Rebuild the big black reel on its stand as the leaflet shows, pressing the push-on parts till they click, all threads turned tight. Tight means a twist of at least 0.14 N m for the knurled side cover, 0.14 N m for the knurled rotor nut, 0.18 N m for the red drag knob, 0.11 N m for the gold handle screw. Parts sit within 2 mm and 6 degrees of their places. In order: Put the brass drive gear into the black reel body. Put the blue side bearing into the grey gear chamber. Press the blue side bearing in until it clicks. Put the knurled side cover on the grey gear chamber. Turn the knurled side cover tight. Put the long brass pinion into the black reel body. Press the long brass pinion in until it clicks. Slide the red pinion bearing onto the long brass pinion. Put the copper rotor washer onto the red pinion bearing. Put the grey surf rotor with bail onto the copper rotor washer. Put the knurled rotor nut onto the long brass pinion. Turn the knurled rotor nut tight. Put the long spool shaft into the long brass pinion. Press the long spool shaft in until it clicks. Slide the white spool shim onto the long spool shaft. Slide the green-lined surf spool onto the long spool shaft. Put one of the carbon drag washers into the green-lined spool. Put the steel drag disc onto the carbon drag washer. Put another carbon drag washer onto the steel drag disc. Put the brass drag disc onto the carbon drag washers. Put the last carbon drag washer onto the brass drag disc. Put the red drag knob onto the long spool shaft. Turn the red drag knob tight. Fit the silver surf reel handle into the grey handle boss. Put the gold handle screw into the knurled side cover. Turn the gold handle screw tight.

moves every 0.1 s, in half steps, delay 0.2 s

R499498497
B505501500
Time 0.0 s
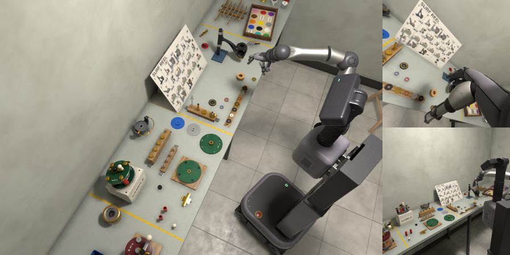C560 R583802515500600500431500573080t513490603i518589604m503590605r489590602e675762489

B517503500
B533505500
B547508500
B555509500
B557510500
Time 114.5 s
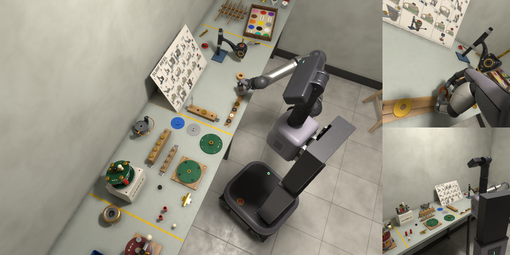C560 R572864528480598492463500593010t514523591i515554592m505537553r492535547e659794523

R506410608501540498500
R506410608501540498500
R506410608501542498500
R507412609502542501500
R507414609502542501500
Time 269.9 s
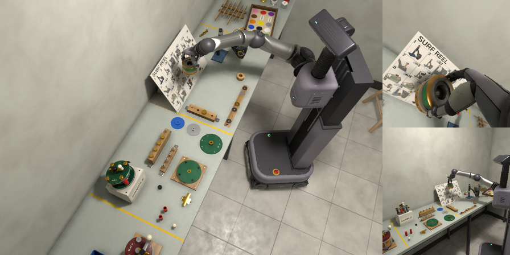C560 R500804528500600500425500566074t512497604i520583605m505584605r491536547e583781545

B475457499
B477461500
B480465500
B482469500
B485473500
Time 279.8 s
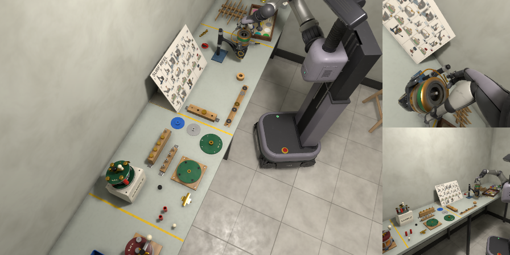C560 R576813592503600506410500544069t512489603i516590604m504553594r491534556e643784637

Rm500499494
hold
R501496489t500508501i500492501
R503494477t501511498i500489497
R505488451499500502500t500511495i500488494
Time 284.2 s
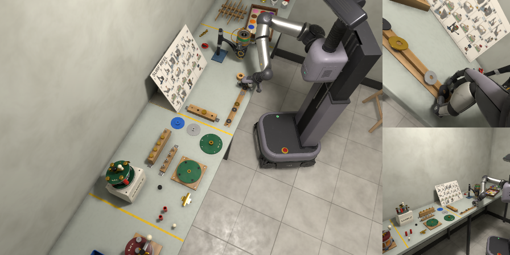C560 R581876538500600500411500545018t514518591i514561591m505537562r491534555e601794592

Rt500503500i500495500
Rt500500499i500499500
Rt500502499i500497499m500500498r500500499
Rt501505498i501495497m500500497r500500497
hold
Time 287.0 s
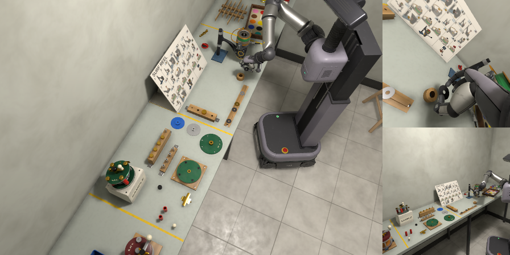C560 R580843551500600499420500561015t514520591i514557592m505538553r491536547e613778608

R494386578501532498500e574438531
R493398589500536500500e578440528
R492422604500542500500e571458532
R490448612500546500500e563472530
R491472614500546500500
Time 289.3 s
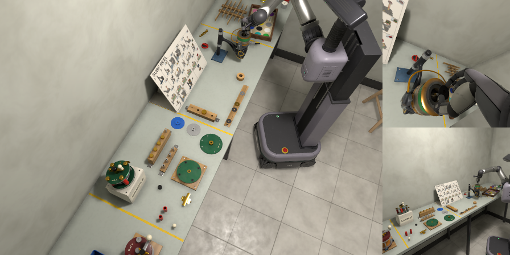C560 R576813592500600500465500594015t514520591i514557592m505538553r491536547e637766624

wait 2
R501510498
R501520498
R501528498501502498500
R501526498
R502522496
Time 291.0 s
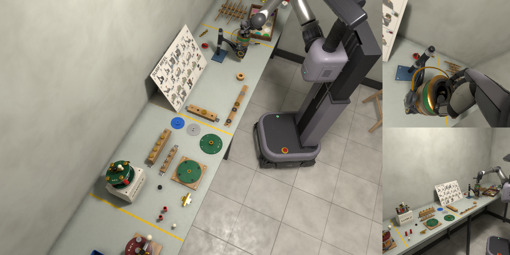C560 R576819592500600500466500594017t514518591i514558592m505538553r491535547e636767624

Rt499497501i499504501
Rt499496501
Ri499505501
Rt500495501
Rt500495501
Ri499506502
Rt500495501
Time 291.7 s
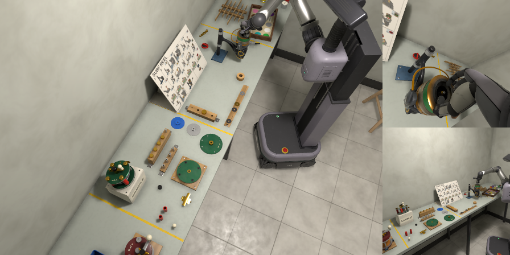C560 R576819592501600500466500594018t513517591i514559591m505538553r491535547e636767624

R500490496500498500500t499491500i498512501m500499504r500499503
R501476489t499490500i498513500m500500505r500499504
R501456471501490503500t499491500i498513500m500500505r500498505e499486488
R501438440501480503500t501501500i500501500m500500505r500499505e494474472
R502446407502470501500t502505500i501495500m500500504r500500504e485468459
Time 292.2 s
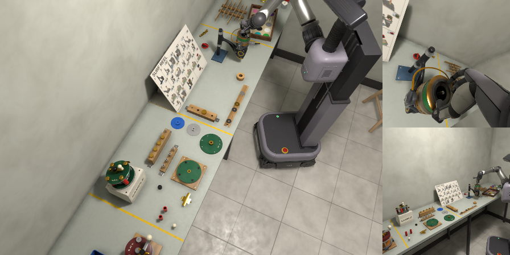C560 R576817591501600500465500594031t513510591i513569592m505537557r491534550e636767624

R501478384500462500500i501494499m500499504e473468448
R502524377500460500500t500503499i501496499e461478444
R501564384500460500500r500500501e453492447
R502592394498464499500t499501500i500499500e446504448
R502608403498468499500e440514445
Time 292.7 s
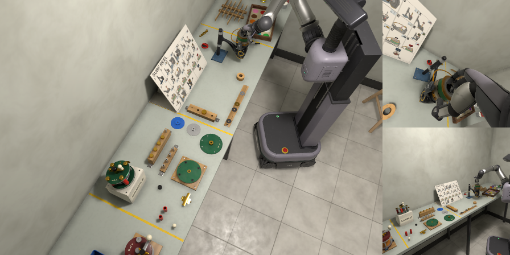C560 R576812573500600501446499584025t514513591i513566591m505536562r491534555e632761616

R502614407498470499500e438520441
R502616411500470500500e436526436
R502616411500470500500e434532431
R502616411500470500500e434538426
R502616411498470499500
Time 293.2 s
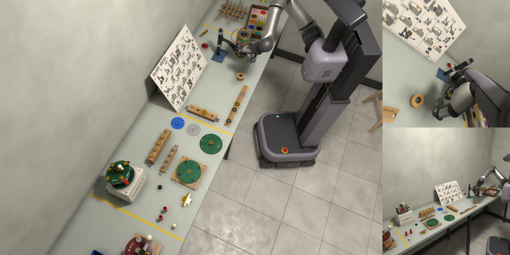C560 R576836552500600501427500568024t513514591i513565591m505536562r491534556e618764601

R502616411497470501500
R501614413497472501500
R501610418499472502500e451562419
R503596432500478500500
R504578453500484500500
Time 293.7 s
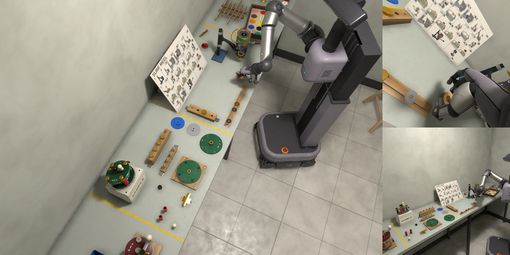C560 R576857536500600500416500554024t513514591i513565591m505536562r491534556e608772588

R503552472
R502528487
hold
hold
hold
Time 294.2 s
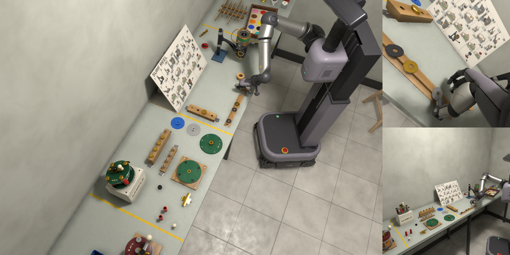C560 R577871528500600500411500546024t513514591i513565591m505536562r491534556e603781577

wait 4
R501510498
R501520498
R501530498
R503530499
R502522501
hold
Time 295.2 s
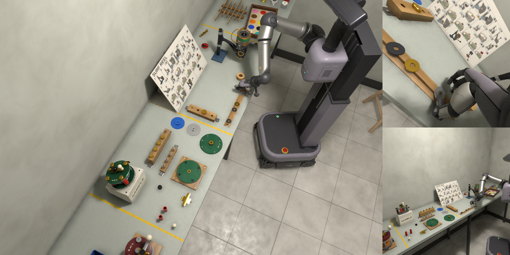C560 R576873528500600500411500546024t513514591i513565591m505536562r491534556e602783576

hold
hold
Rt500503499i500496500
Rt500504500
Ri501495500
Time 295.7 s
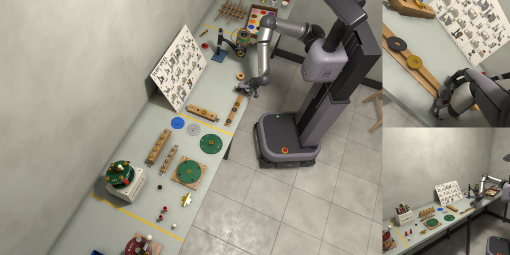C560 R576876528500600500411500546024t513514591i513565591m505536562r491534556e602784575

Rt501503500i501495500
Ri501495500
Ri500495501
Rt500503500i500495500
Rt500499500i500499500
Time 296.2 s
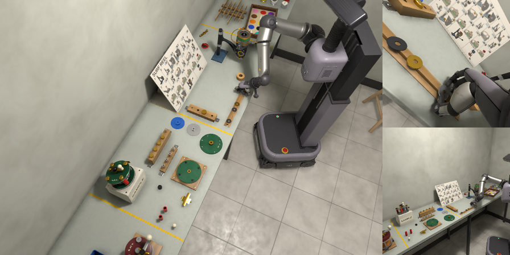C560 R576876528500600500411500546015t514519590i515557591m505536562r491534556e602784575

Rt500503499i501498498m500500499r500500499
Rt500505498i501495497m500500497r500500497
hold
Rt500506498i501493498m500500497
Rm500500497r500500498
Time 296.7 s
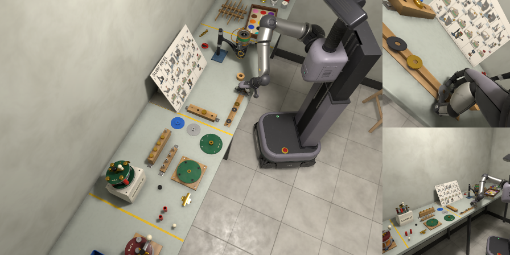C560 R576876528500600500411500546014t514519591i515557592m505536561r491534554e602784575

Rr500500498
R501500498m500500497r500500498
hold
Rm500500497r500500498
hold
R501498498
R501486498m500501499r500501498
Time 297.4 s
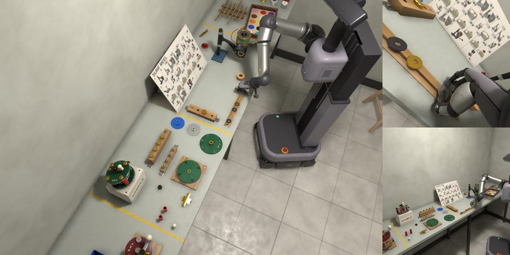C560 R577876528500600500411500546014t514520591i515557592m505536555r491534550e602784575

R501468503
R500440518500508500500e514466534
R502420537500516500500e522454549
R502404557500526500500m500501499r500501499e530446565
R502396571500532500500e538442571
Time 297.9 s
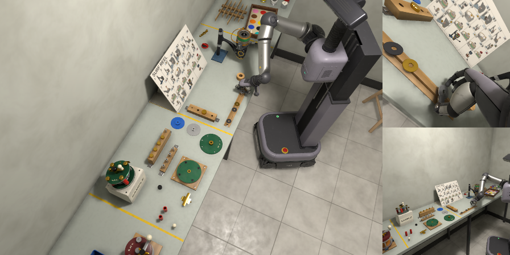C560 R576869530500600500413500549015t514520591i515557592m505537553r491535548e603780579

R501392577500536500500e544442576
R502390580500536500500e550446575
R502390580500536500500e552452574
R502390580500536500500e555458568
R502390580500538500500e555464564
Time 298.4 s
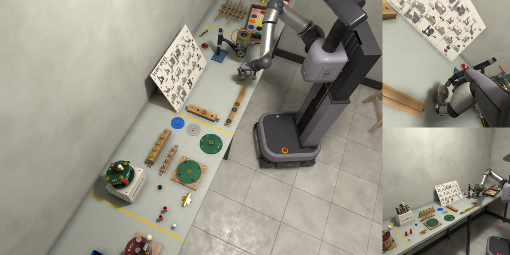C560 R576847546500600500427500568015t514520591i515557592m505538553r491536547e612768594

R501390581501538498500e557468560
R501390581503538499500e556472553
R501392581503538499500e554476548
R502394584502540501500e554478543
R502402589500542500500e558472532
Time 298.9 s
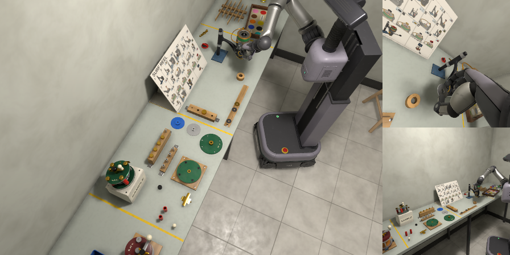C560 R576828561500600500444500583014t514520591i515557592m505538553r491536547e621763605

R501418595500544500500e554476530
R500440597500546500500e544486529
R500472597503544499500e528504532
R499500589503542499500
R501516572503534499500
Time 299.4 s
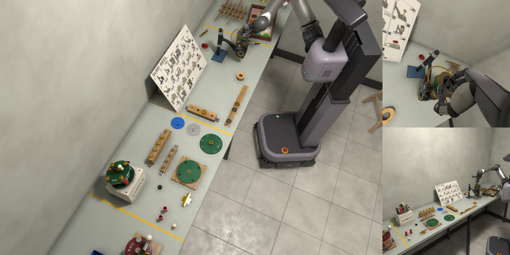C560 R576811579500600499471501596014t514520591i515557592m505538553r491536547e632758613

R501516552500524500500
R502510528500514500500
R501504512
hold
hold
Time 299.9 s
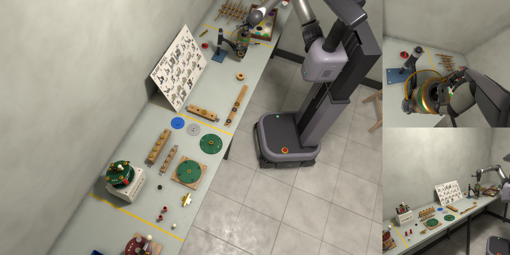C560 R576813592500600499491501600014t514520591i515557592m505538553r491536547e635761618

R501498498502500501500
hold
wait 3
R504510497
R505520498
R507528499
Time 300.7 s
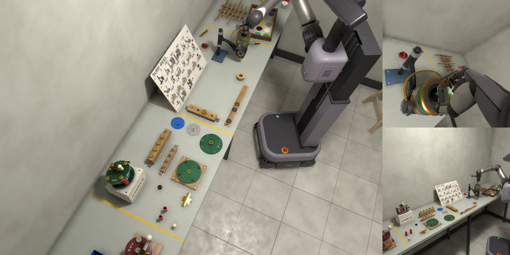C560 R576813592500600500491500600014t514520591i515557592m505538553r491536547e635761618

R505526498
R505522498
R504516497
R501510498
Rt500503499i501494497
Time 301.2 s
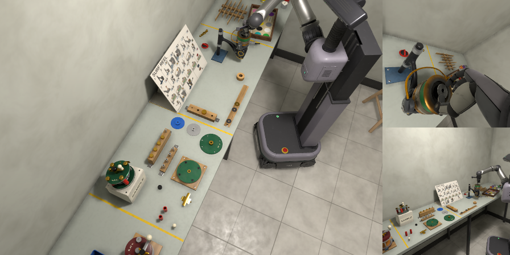C560 R577817592500600500491500600014t514520591i515557592m505538553r491536547e634762618

R501502498t500501499i500498499
Rt500499500i500501500
Rt500498500i500503500
Rt500496500i500504500
Rt499496500
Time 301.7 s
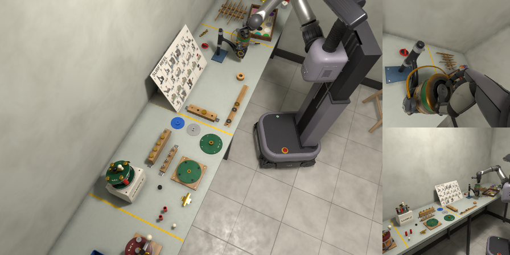C560 R577819592500600500491500600015t514520591i514557592m505538553r491536547e634762618

Ri499503500
Rt499497500
Ri499503501
Rt500497501i500504501
hold
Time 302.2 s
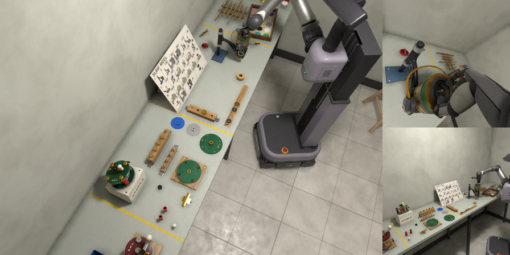C560 R577819592500600500491500600019t513517590i514559591m505538553r491536547e634762619

hold
R500484491500498500500t499493501i499510501m500499504r500499503
R498468481500494500500t499492501i498511500m500500505r500498505e499494493
R492450449500482500500t499491501i498511500m500500505r500498507e494482477
R489442416500470500500t499489500i498511500m500500505e485474459
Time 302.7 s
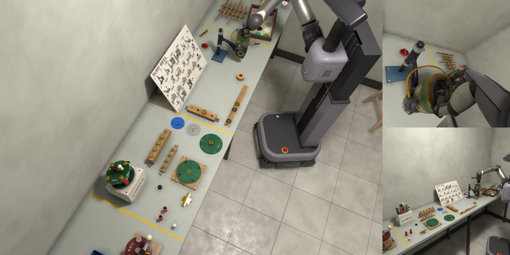C560 R577818592500600500491500600018t514518590i514560591m505537554r491535548e634762618

R483450388500460500500t500500499i500499500m500499504r500500504e478468442
R482466372500454500500t500504499i500496500m500499504e472472432
R480496367500452500500t501505500i501495500e464482430
R480526367500450500500e457492431
R481556374500452500500e451504433
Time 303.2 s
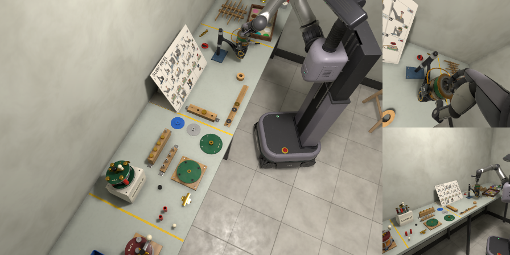C560 R574809574500600500468500595027t513512590i513567592m505537561r491534555e631757610

R483576379500454500500t500501500e449512433
R484588386499458502500e447520433
R485594389497460501500e445528432
R485596392497460501500e447534428
R485598392498460499500e449540425
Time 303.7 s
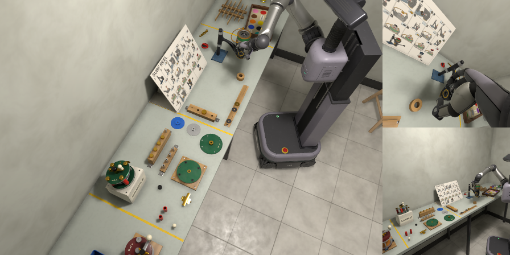C560 R570821550500600501440499580024t514514591i514565592m505537562r491534555e622758596

R485598392500460500500e452544422
R485598392500460500500e453550420
R485598392499458502500
R485598393497458501500
R485598393497460501500
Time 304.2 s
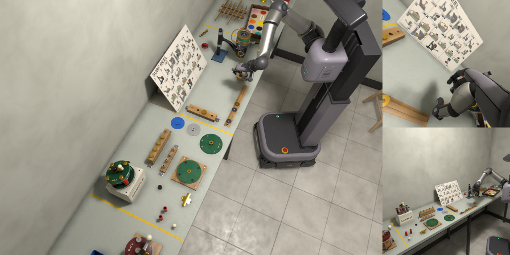C560 R567841528500600501420500561024t514514591i514565592m505537562r491534555e611766580

R485596393500460500500e474570419
R485594398500462500500e479574422
R487588406499464502500e484574429
R489574429499474502500
R494558454499482502500
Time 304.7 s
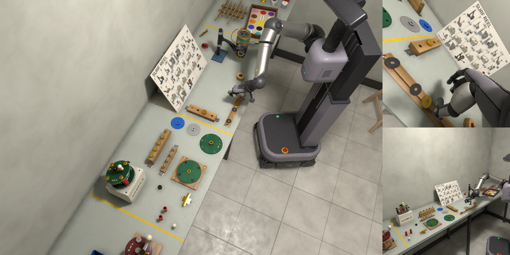C560 R564861507501600501407500536024t514514591i514565592m505537562r491534555e605778563

R496534478
hold
hold
hold
hold
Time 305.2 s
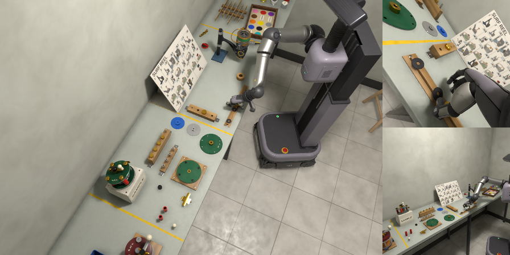C560 R563870499500600500404500526024t514514591i514565592m505537562r491534555e604787555

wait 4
R502498501
hold
hold
R502500501
hold
hold
R502510501
R502520501
R502530501
R500530500
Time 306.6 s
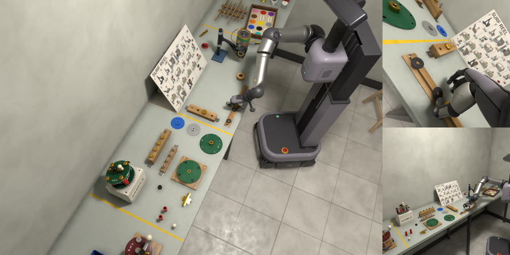C560 R563871499500600500404500526024t514514591i514565592m505537562r491534555e604787555

R500522500
hold
hold
hold
Rt500503500i500496500
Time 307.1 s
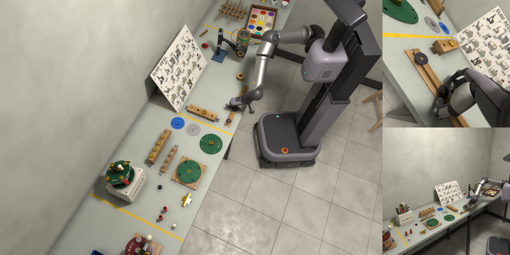C560 R563876499500600500404500526024t514514591i514565592m505537562r491534555e604790554

Ri500495500
Rt500503500i500495500
Rt501503500i501495500
Ri501495500
Ri501495500
Rt500503500i500495500
